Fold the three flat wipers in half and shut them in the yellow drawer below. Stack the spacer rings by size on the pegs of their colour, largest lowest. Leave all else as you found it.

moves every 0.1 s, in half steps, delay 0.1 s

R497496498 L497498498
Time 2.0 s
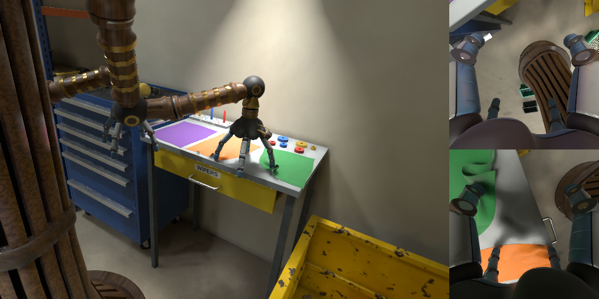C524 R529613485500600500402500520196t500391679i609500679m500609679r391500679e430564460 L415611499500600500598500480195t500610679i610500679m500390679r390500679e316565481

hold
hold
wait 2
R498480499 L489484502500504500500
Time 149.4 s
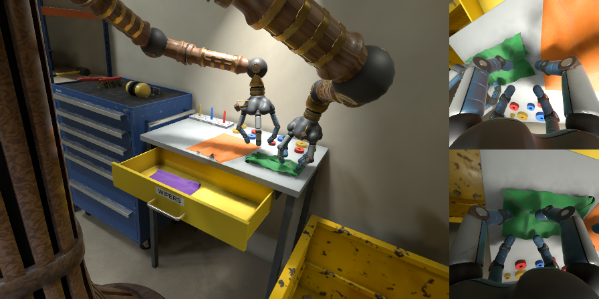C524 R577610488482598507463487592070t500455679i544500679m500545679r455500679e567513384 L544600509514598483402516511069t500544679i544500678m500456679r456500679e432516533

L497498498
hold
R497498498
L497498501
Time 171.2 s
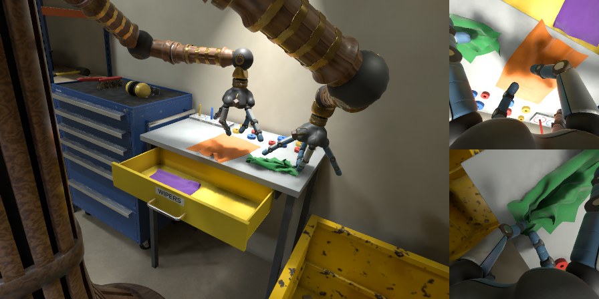C524 R584614482486599502516500599013t500495680i645500658m500527679r354500657e566515384 L520593512501600500420501440043t500532679i646500657m500469679r357500660e418520537

Rt500522482m500465478r507500506
R498498499t500514489i492500506m500477487r508500506
R497500498t500509494i492500506m500486493r508500506
R497502498t500507496i492500506m500489495r508500506
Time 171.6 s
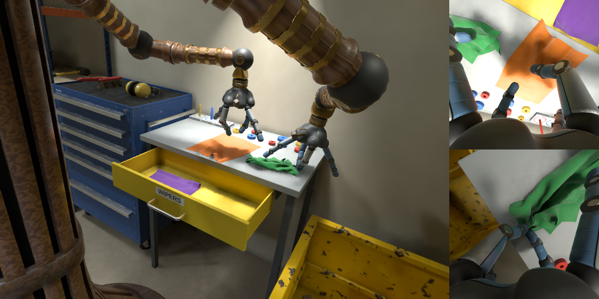C524 R584615483486599502516500599000t500500676i637500665m500519676r363500665e566516384 L520593512501600500420501440043t500532679i646500657m500469679r357500660e418520537

R496504499i492500505r508500505
Rt500508494i492500505m500487493r508500505
Rt500511492i492500505m500484491r508500505
R497504498t500513491i492500505m500480489r508500505
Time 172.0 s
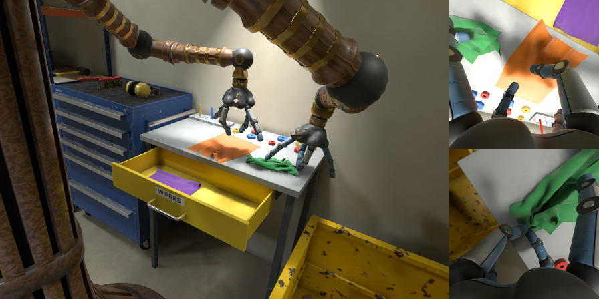C524 R584615483486599503516500599000t500500676i627500671m500519676r372500671e565516384 L520593512501600500420501440043t500532679i646500657m500469679r357500660e418520537

R497504498t500516489i493500504m500477486
Rt500518487i496500502m500475484
Rt500520485m500472481
Ri499500500
Ri498500500m500472482
Ri498500501
Ri497500501
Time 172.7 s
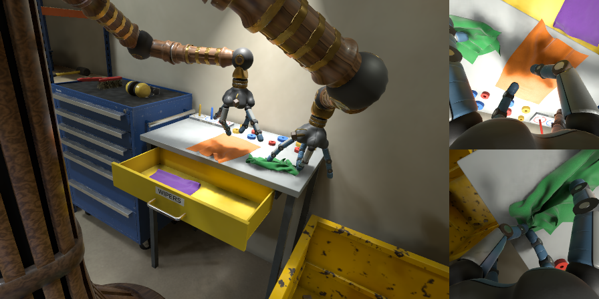C524 R584615483486599503516500599000t500500676i617500676m500518675r379500675e565516384 L520593512501600500420501440043t500532679i646500657m500469679r357500660e418520537

R497502498
hold
hold
hold
R497504498
hold
R497502498
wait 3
R498496499
R500494500
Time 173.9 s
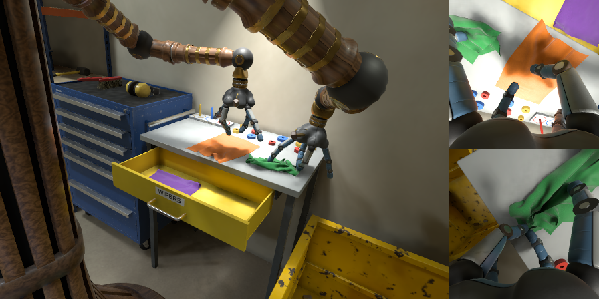C524 R584615483486599503516500599000t500500676i615500677m500518675r379500675e565516384 L520593512501600500420501440043t500532679i646500657m500469679r357500660e418520537

R501488498
R505482496t500515489i499500501m500479487r501500500
R508478496t500510494i497500501m500487493r502500501
R511478495t500507496i498500501m500490495r502500501
